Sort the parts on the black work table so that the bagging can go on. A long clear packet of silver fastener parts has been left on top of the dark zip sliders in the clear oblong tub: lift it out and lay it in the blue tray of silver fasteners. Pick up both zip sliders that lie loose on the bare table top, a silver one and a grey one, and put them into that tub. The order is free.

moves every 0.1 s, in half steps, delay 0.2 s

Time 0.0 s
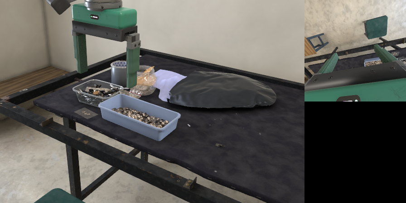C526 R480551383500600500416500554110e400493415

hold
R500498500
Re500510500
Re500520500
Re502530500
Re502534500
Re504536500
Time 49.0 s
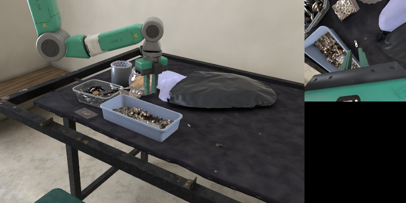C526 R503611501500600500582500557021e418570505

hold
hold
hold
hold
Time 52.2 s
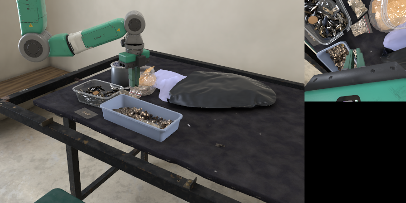C526 R485608511501600500571499570009e403571504

R403508548502484502500
R414508546502486500500
R425506539500488500500
R442504531500490500500
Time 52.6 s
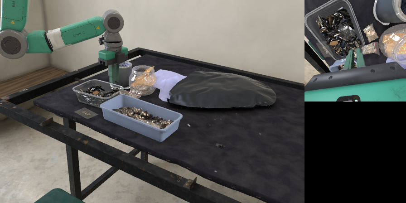C526 R467610520500600500563500577009e384568502

R455504525500492502500
R474502513
R491500505
hold
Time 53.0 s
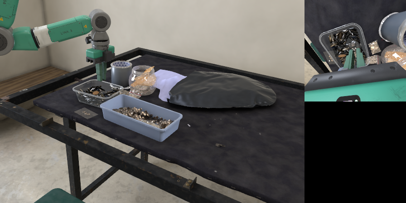C526 R453611527500600500557500582009e373564498

hold
hold
hold
hold
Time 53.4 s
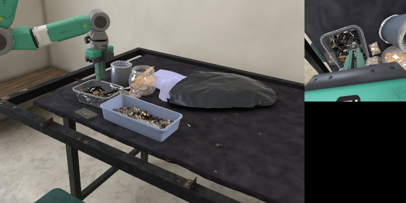C526 R453611528500600500557500582009e372564498

hold
R500526502
R498548504
R498552502
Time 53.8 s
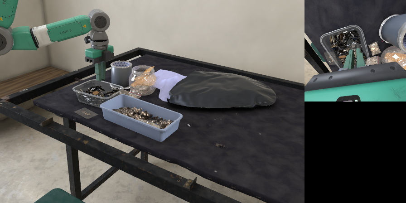C526 R453611528500600500557500582009e373564498

R498538500
R500524500
R498510500500500498510
R500502500500500498509
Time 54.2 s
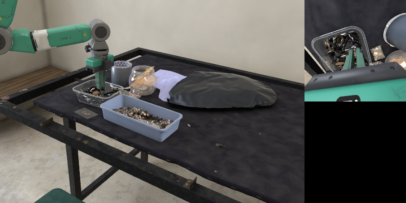C526 R453621528499600500557500582009e372564498

hold
hold
hold
hold
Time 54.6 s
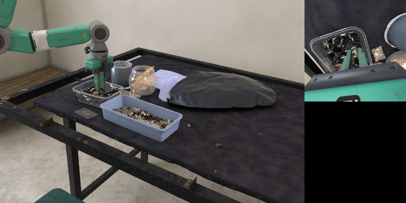C526 R452621528500600500557500582018e371563498

R500476500
R504452499500498500500
R520436486
R540440471498496498510
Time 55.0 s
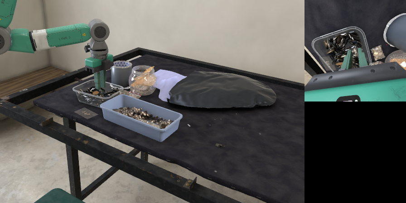C526 R452620528500600500557500582018e371563498

R565462450499494496500
R580486437499492496500
R591500429497492496500
R591502429497492496500
